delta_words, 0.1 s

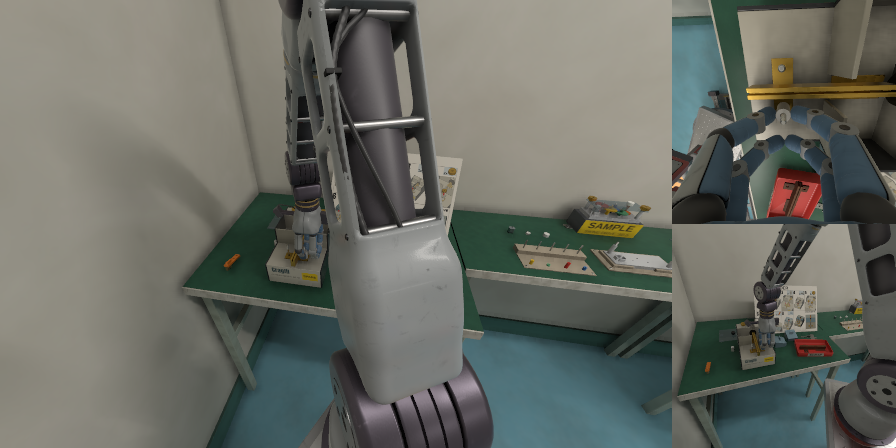R -70 487 524, 0 100 -1, 17 1 98, 14, tips 18 -16 147, 18 15 147, -18 8 145, -18 -8 145. Base. Head -50 37. Camera 1388, 0 60 80, 100 0 0

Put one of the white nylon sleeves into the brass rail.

R up 16 open 14t500492500i500508500m500511501r500488501 B500500500
